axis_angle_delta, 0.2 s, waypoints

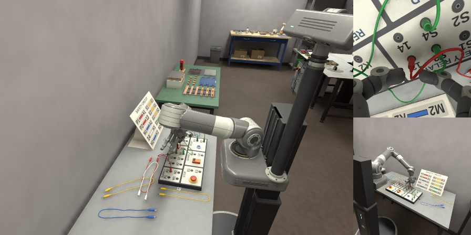R 430 -278 931, 11 -8 -99, 56 83 0, 21, tips 0 -23 158, 30 122 160, 0 21 160, -30 121 161. Base. Camera 303 886 1844, 10 -85 -51, -99 -13 2

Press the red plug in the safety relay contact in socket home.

position: 0.5 1.6 3.4; rotation: 0.71 -0.13 -0.69 4.6; gripper: 2.5; thumb: 0.0 -0.2 0.0; index: 0.0 0.3 -0.3; middle: 0.0 0.4 0.0; ring: 0.0 0.4 -0.3
base: 0.0 0.0 0.0
